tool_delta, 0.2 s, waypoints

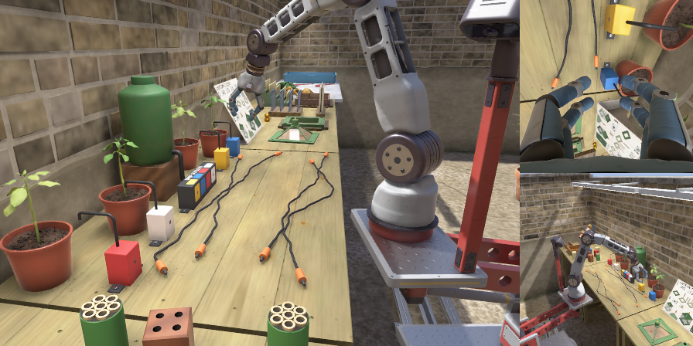R -58 229 1313, -27 93 25, -96 -28 3, 42, tips 18 -29 146, 18 29 146, -18 29 146, -18 -29 146. Base. Camera 409, 0 33 95, 100 1 0

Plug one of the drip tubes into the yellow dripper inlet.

R510489539500500500501t500500500i500500500m500500500r500500500 B500500500
